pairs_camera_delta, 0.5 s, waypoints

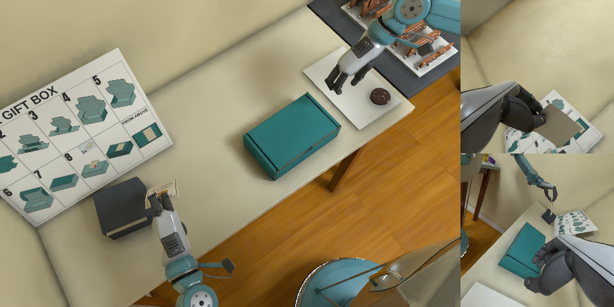R 285 -168 876, 6 41 91, -91 40 -12, 30, tips 15 24 124, 21 69 126, 4 69 125. L -142 100 757, -33 -47 82, 28 78 56, 0, tips 15 -41 123, 21 -53 125, 4 -54 125. Base. Camera 900, -6 -41 -91

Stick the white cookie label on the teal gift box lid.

R: position x=+0 y=+0 z=+0 grip=+1 thumb thumb_x=+0 thumb_y=+0 thumb_z=+0 index index_x=+0 index_y=-1 index_z=-1 middle middle_x=+0 middle_y=+0 middle_z=+0 | L: position x=+6 y=-5 z=+1 rotation rx=+0.1 ry=-0.2 rz=-0.3 grip=+1 thumb thumb_x=+1 thumb_y=-5 thumb_z=-2 index index_x=-1 index_y=+5 index_z=-1 middle middle_x=+1 middle_y=+2 middle_z=-1 | base forward=+0 left=+0 turn_left=+0.0
